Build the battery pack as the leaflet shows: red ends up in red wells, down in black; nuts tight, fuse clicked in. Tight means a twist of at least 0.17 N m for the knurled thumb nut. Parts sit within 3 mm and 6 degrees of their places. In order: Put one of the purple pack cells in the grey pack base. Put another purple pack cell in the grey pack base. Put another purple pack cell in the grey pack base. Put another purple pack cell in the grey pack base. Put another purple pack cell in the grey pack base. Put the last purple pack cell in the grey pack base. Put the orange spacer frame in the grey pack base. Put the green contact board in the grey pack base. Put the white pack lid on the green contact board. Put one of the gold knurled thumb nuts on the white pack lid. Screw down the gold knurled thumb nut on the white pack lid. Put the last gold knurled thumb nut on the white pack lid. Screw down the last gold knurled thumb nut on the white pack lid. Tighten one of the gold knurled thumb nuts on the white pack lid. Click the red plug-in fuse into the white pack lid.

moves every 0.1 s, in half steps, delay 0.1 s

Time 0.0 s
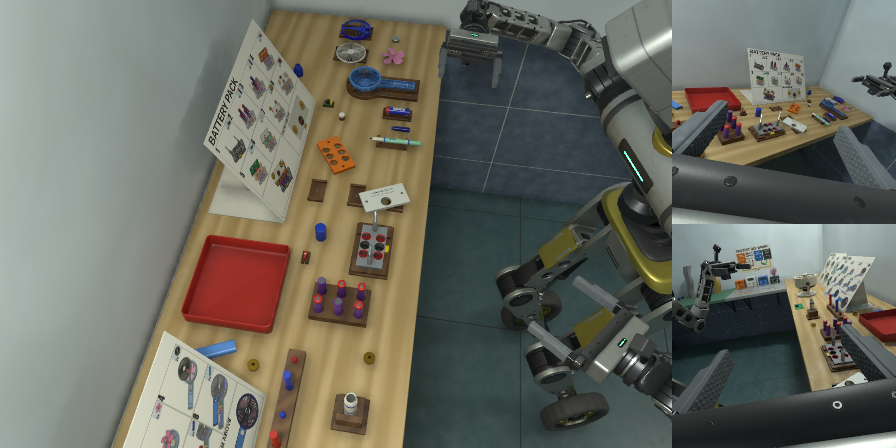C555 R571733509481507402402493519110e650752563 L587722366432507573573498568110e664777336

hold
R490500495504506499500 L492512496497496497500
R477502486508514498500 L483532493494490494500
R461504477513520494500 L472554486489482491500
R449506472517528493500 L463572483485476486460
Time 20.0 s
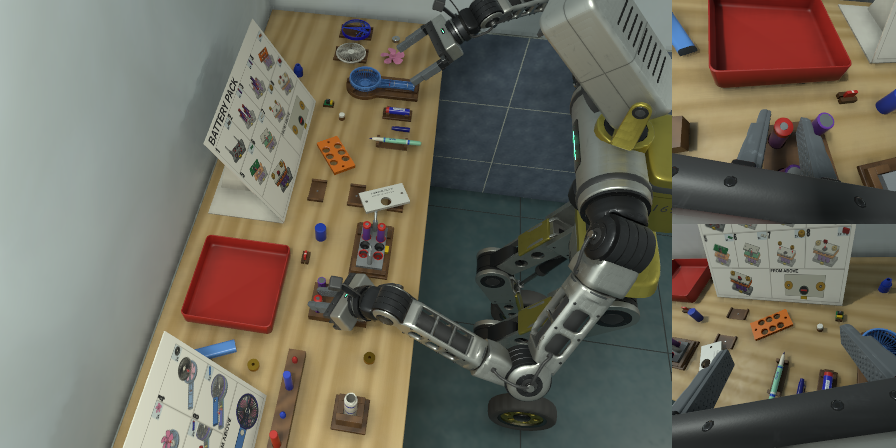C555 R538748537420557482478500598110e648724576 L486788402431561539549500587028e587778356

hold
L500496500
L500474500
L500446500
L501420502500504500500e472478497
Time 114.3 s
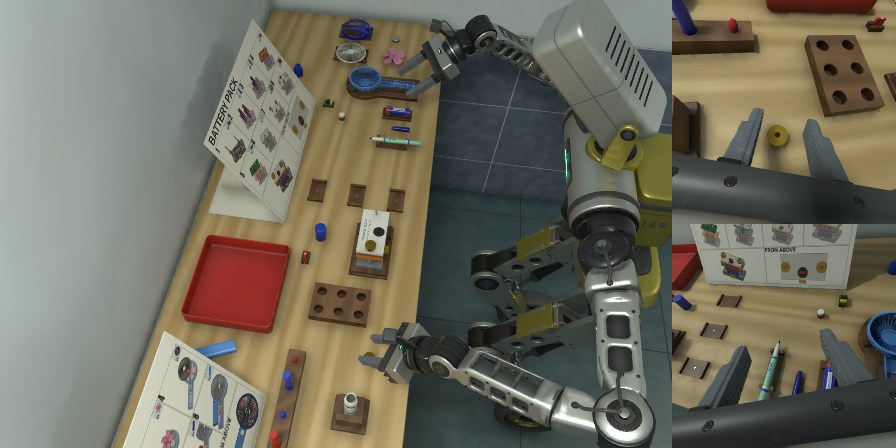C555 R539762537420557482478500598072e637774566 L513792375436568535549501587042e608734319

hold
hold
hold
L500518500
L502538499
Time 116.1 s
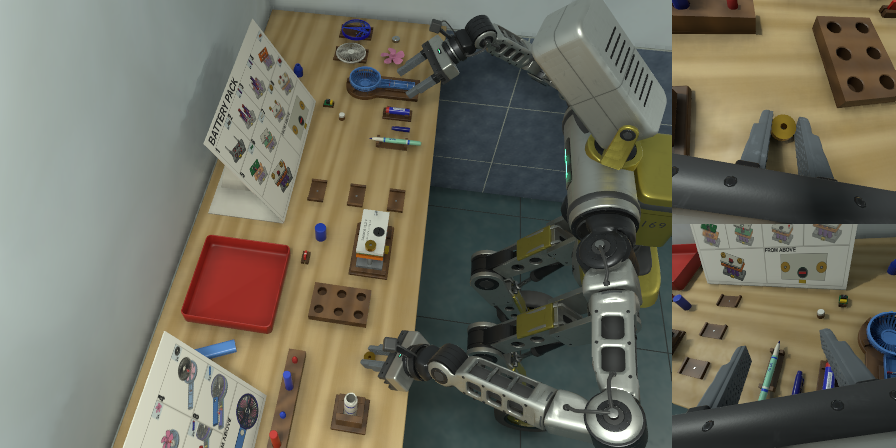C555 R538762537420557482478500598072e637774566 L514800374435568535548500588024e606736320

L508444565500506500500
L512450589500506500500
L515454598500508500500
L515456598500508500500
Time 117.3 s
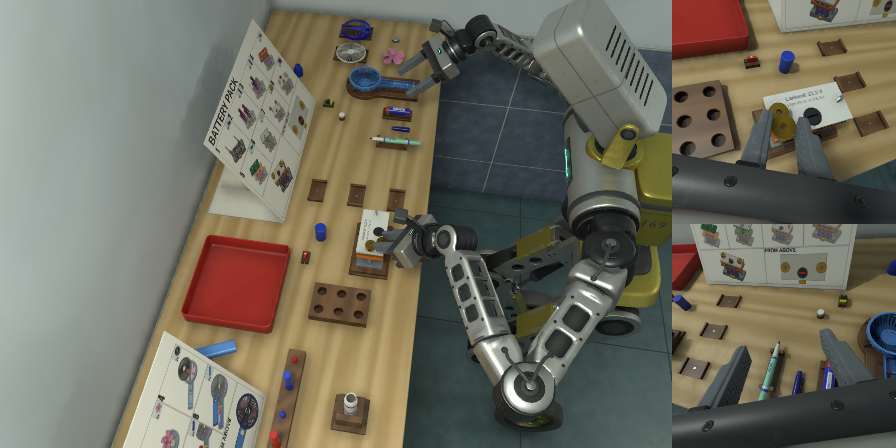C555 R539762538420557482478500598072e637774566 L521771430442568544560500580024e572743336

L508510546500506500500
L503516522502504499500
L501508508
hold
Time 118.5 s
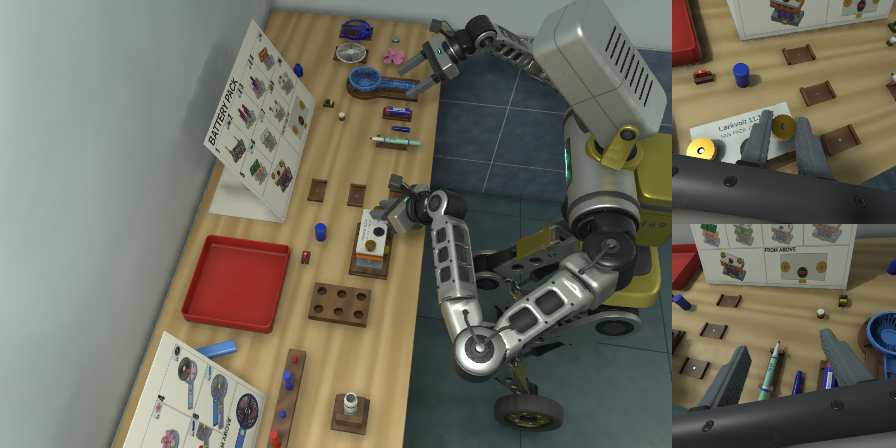C555 R539762538420557482478500598072e637774566 L520774450443568546564501577024e559747353

L495506512
L499510503
L502512499
L502512499
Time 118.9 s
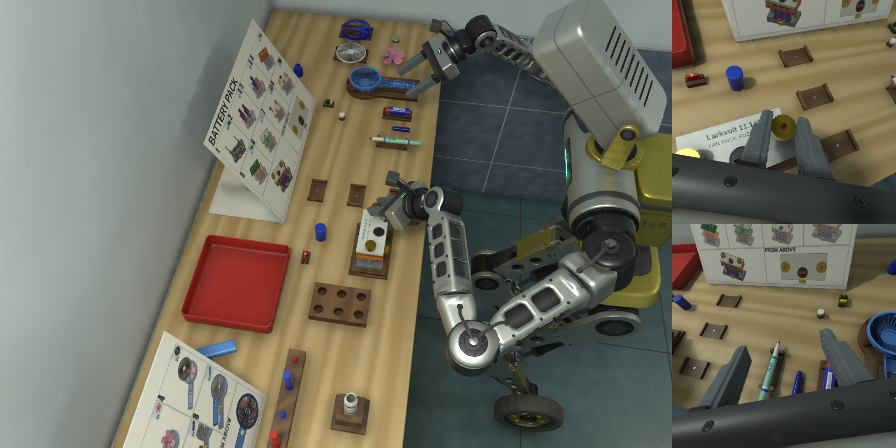C555 R539762537420557482478500598072e637774566 L519776453443568546564501577024e557748356

L500512500
L500512500
hold
L500502500
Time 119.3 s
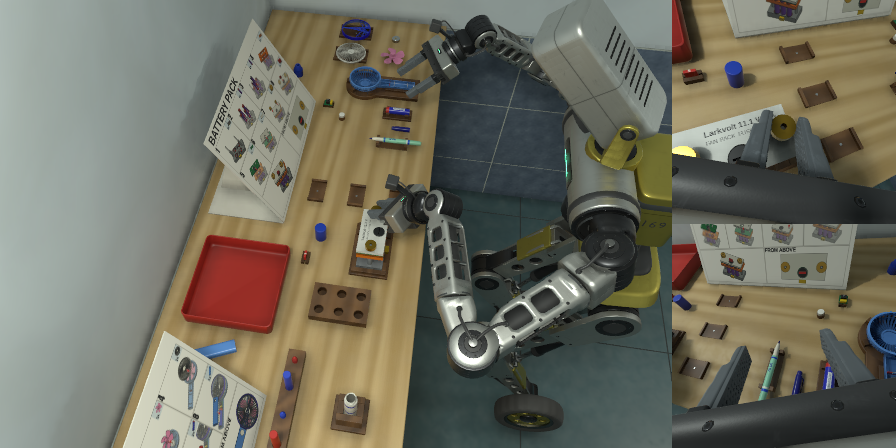C555 R539762538420557482478500598072e637774566 L519778453443568546564501577024e557750356

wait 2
L500502500500500500514
L500502500500500500513
L500500500
hold
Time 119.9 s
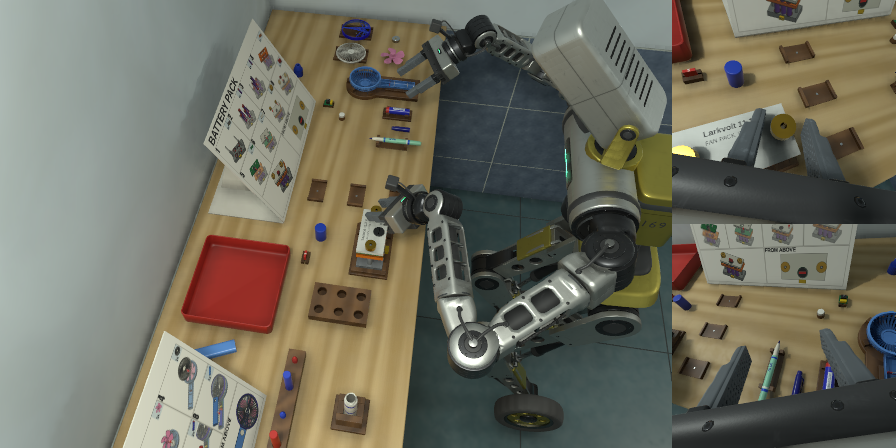C555 R539762538420557482478500598072e637774566 L519778453443568547564501577037e557750356

L500492500496500495500
L500482500490500489500e487472511
L498470501486500482500e480460523
L497464503479500475500e474452538
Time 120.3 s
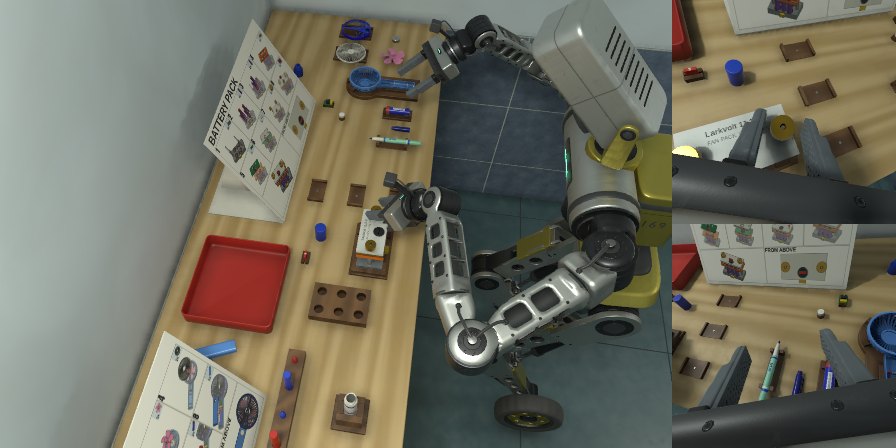C555 R539762537420557482478500598072e637774566 L519776453446571544564501577037e556747357

L497464503476500472500
L499470504476500472500
L501484502476500470500
L502502499476500470500
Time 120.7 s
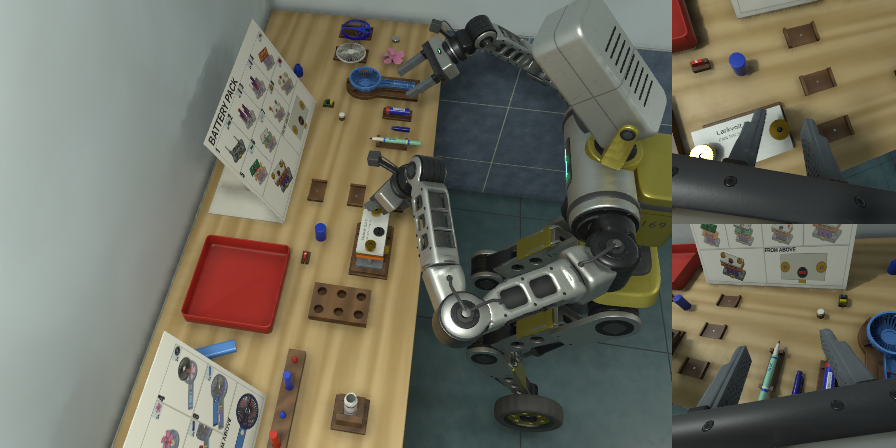C555 R539762538420557482478500598072e637774566 L518769453461587531564500577037e551738366

L503516497476500470500
L505528496476500472500
L505532496477500474500
L505536496479500473500
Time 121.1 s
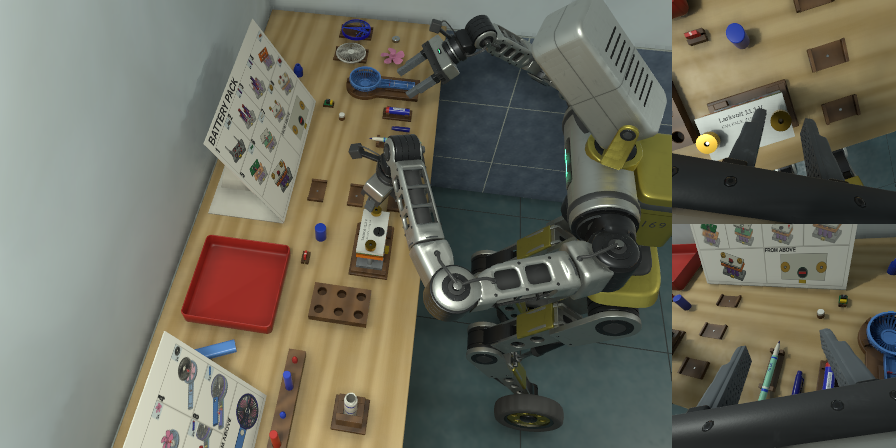C555 R539762537420557482478500598072e637774566 L519772453483597514564500577037e548734377

L505532496483500478500
L503524497487500485500
L501514497493476492500
L500506500497436497500
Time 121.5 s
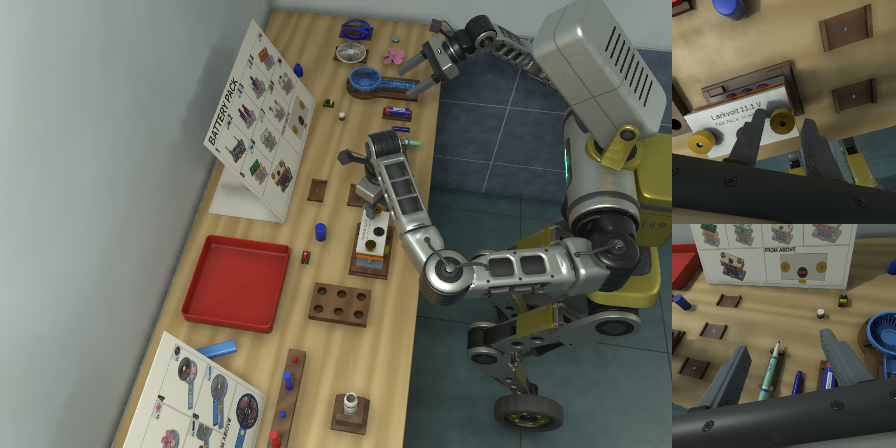C555 R539762538420557482478500598072e637774566 L520779452499600501564500577037e546736385

L500502500500406500500
L500500500500398500500
L500500500500398500500
L500500500500396500500
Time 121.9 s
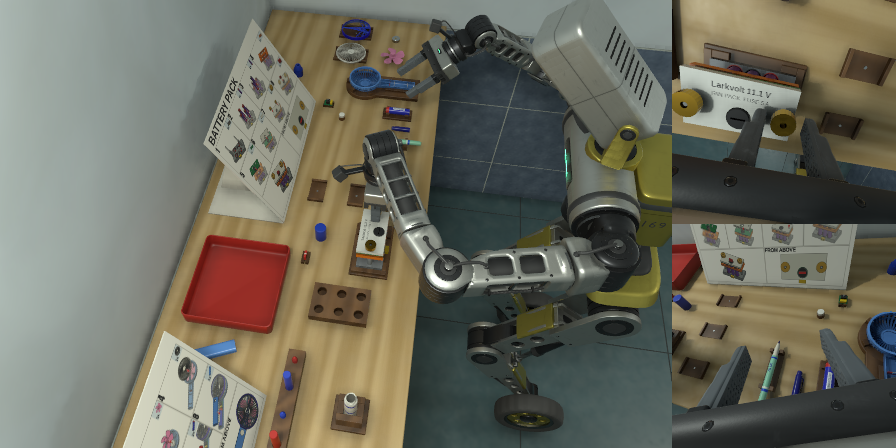C555 R539762538420557482478500598072e637774566 L520779452500600500518500598037e546736386

L500500500500396500500
L500500500498396501500
L500500500498398501500
L500500500500398500500
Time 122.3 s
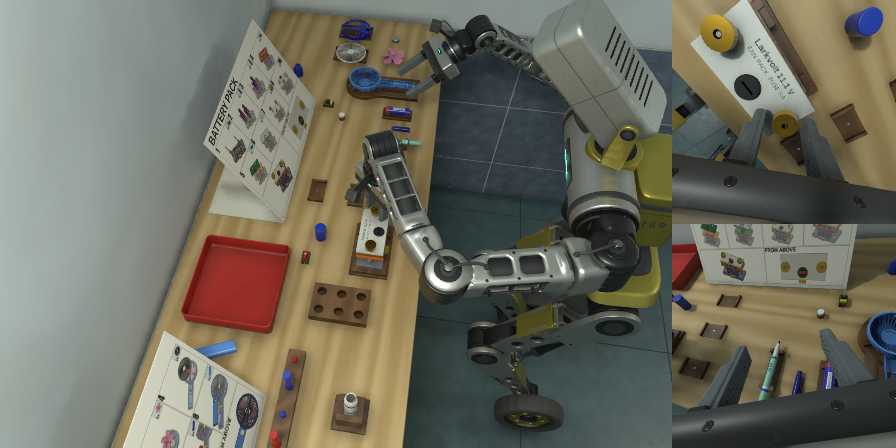C555 R539762537420557482478500598072e637774566 L520779452500600500444500583037e546737386

L500500500500396500500
L500500500500396500500
L500500500500420500500
L500500500500462500500
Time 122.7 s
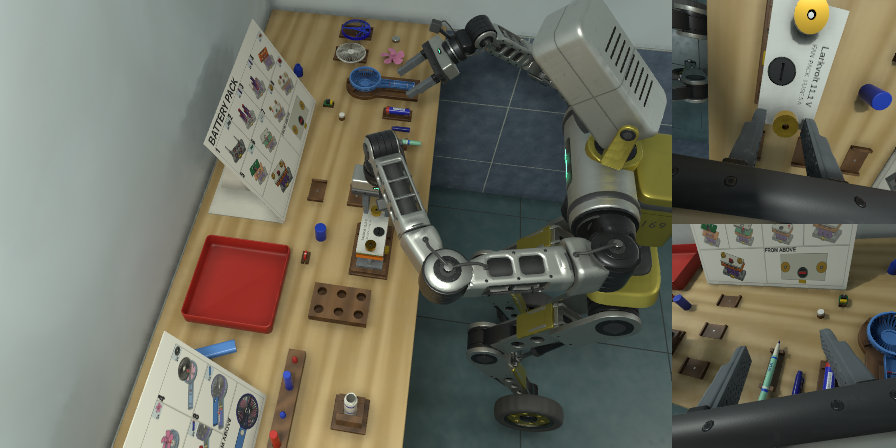C555 R539762537420557482478500598072e637774566 L520779452500600500401500510037e546737386

L500500500500490500500
hold
hold
L497500499500500500477
L497500497500508500500
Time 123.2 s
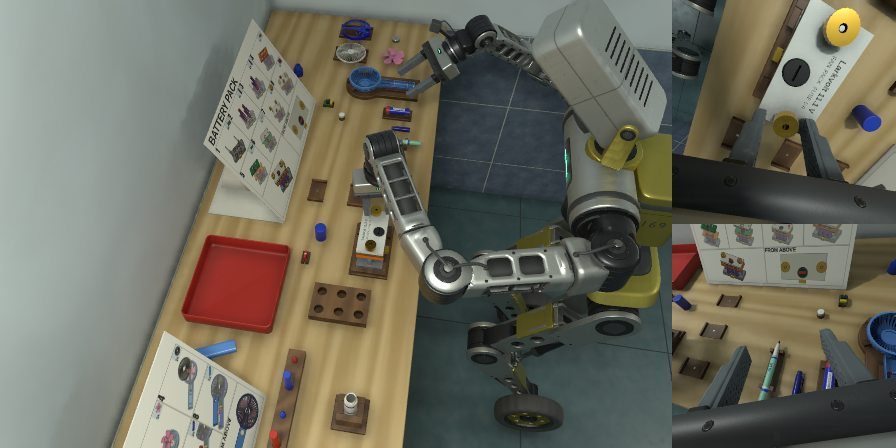C555 R539762537420557482478500598072e637774566 L520779452500600500400500493037e546737386

L497500499500546500500
L500500500500588500500
L500500500500608500500
L500500500500610500500
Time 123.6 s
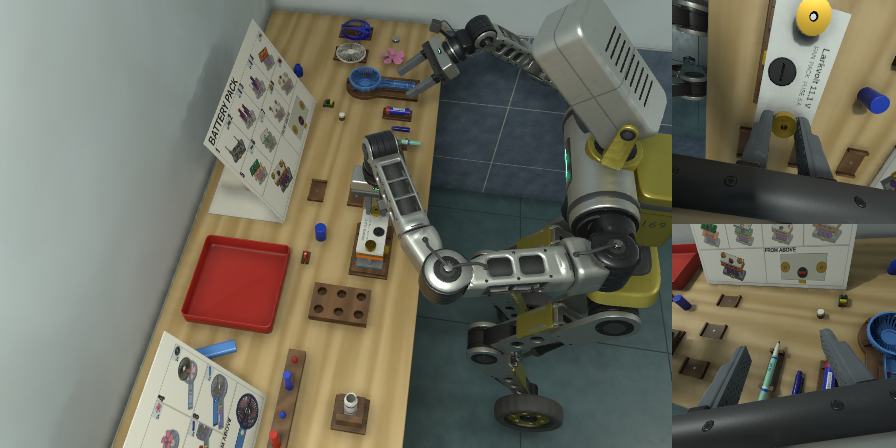C555 R539762538420557482478500598072e637774566 L520779452500600500404500526023e546737386

L500500500500610500500
L500500500500612500500
L500500500502612499500
L500500500502610499500
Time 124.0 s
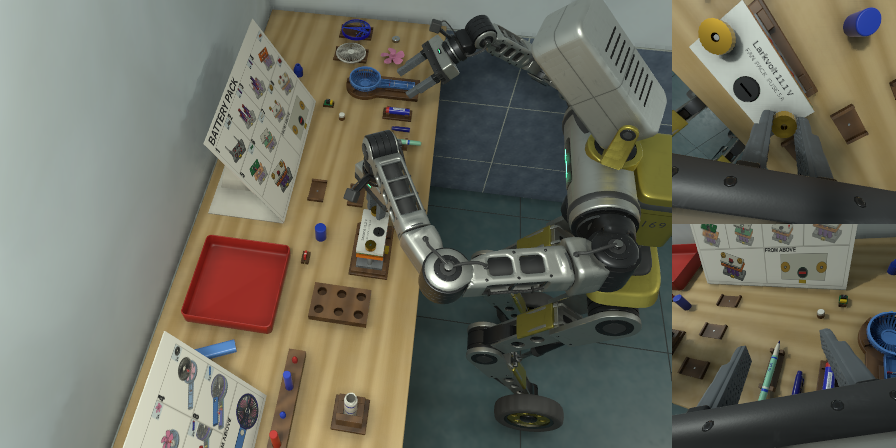C555 R539762537420557482478500598072e637774566 L520780452500600500455500589023e546736386

L500500500500610500500
L500500500500612500500
L500500500502612499500
L500500500502610499500
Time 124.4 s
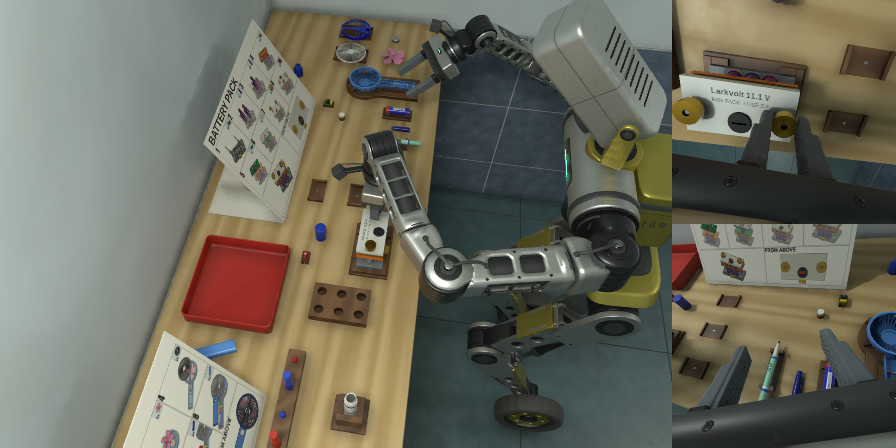C555 R539762538420557482478500598072e637774566 L520780452500600500535500594023e546736386

L500500500500610500500
L500500500500610500500
L500500500502612499500
L500500500502612499500
